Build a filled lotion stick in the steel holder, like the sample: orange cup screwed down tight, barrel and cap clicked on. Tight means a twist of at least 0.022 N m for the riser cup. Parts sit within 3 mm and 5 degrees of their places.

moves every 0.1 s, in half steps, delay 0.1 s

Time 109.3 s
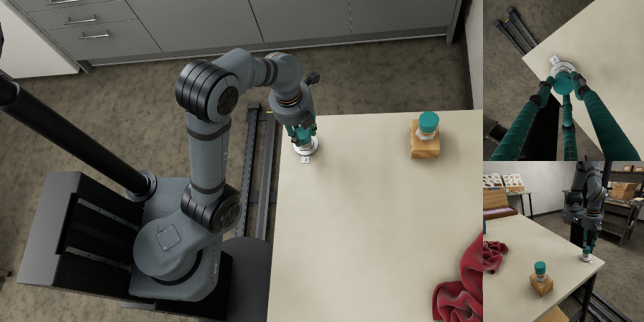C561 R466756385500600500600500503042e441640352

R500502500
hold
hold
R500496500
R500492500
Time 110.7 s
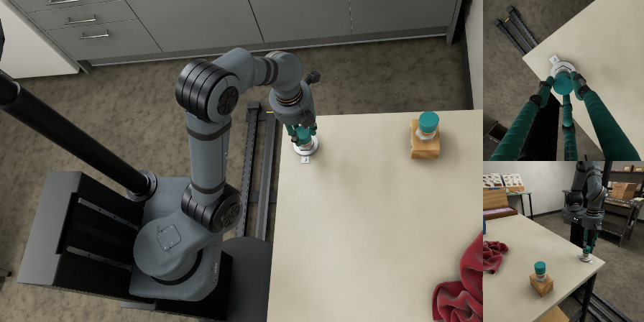C561 R466755385500600500600500503046e441640352

hold
hold
hold
R500482500500500500520
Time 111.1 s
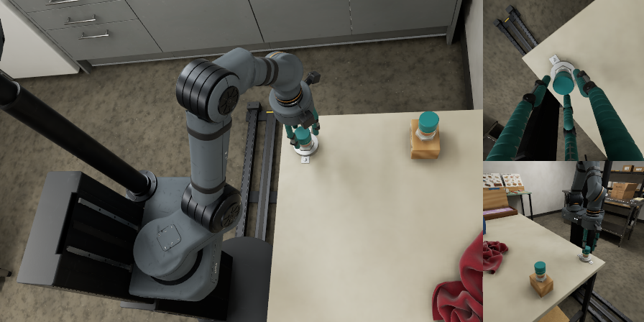C561 R466755385500600500600500503058e441640352

R500460500
R500440500
R500430500
R500434500
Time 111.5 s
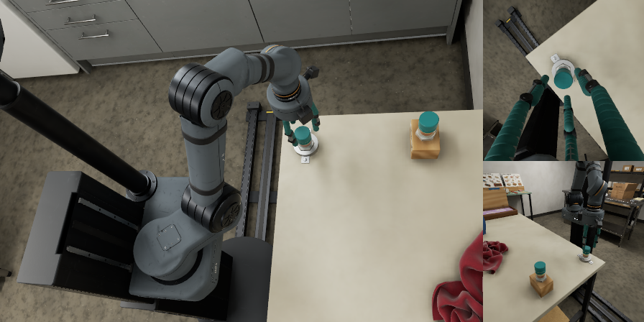C561 R466747385500600500600500503068e438637348

R500444500
R500460500
R499472502
R499486502
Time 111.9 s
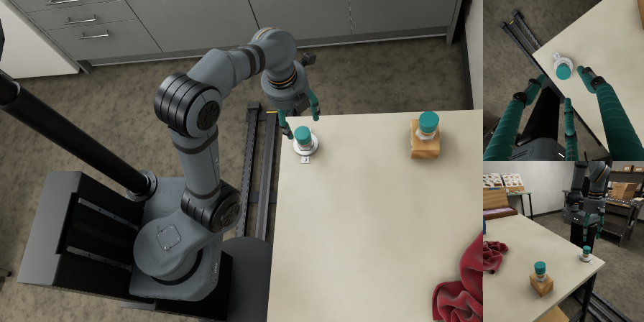C561 R466734385500600500600500503078e433635343

R500496500
hold
hold
hold
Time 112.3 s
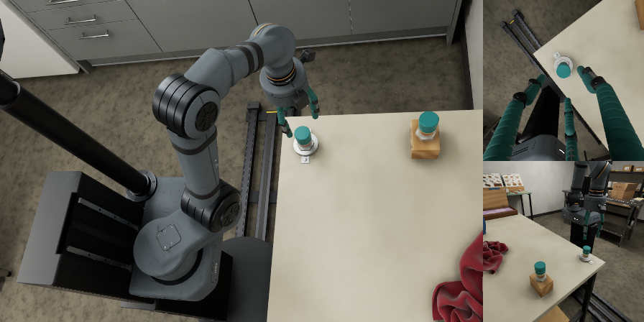C561 R466733385500600500600500503078e433635343

hold
hold
hold
hold
